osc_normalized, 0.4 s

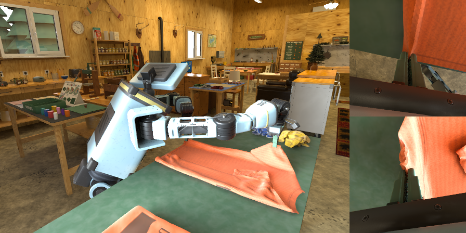R 684 -430 921, 11 7 -99, -86 -50 -13, 3. L 377 -15 845, 3 2 -100, -87 -50 -3, 3. Base. Camera -160 -1137 1374, 36 89 -29, 92 -38 -2

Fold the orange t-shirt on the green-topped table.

[0.032, 0.023, 0.002, 0.000, 0.000, 0.000, 0.98, 0.039, 0.021, 0.000, 0.000, 0.000, 0.000, 0.97, -0.045, -0.031, 0.001]
